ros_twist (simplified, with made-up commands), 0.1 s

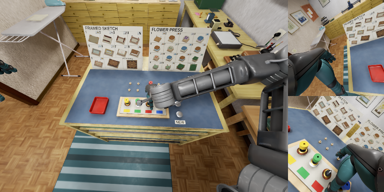R 464 -170 958, 0 0 -100, 97 -26 0, 96, tips 15 -13 123, 24 104 125, 6 106 126, -10 41 66. L 560 272 1213, 0 0 -100, -100 0 0, 96, tips 15 12 123, 21 -106 124, 4 -106 125, -13 -107 122. Base. Head -24 58. Camera 223 -28 1431, 49 -22 -85, -41 -91 0

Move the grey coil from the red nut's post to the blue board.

right_twist: {linear: {x: -0.004, y: 0.002, z: -0.001}, angular: {x: 0.00, y: 0.00, z: 0.00}}
right_gripper: {position: 0.096}
right_thumb: {thumb_x: 0.000, thumb_y: 0.000, thumb_z: 0.000}
right_index: {index_x: 0.000, index_y: 0.000, index_z: 0.000}
right_middle: {middle_x: 0.000, middle_y: 0.000, middle_z: 0.000}
right_ring: {ring_x: 0.000, ring_y: 0.000, ring_z: 0.000}
left_twist: {linear: {x: 0.000, y: 0.000, z: 0.000}, angular: {x: 0.00, y: 0.00, z: 0.00}}
left_gripper: {position: 0.096}
left_thumb: {thumb_x: 0.000, thumb_y: 0.000, thumb_z: 0.000}
left_index: {index_x: 0.000, index_y: 0.000, index_z: 0.000}
left_middle: {middle_x: 0.000, middle_y: 0.000, middle_z: 0.000}
left_ring: {ring_x: 0.000, ring_y: 0.000, ring_z: 0.000}
cmd_vel: {linear: {x: 0.000, y: 0.000}, angular: {z: 0.00}}
head: {pan: 0.00, tilt: 0.00}
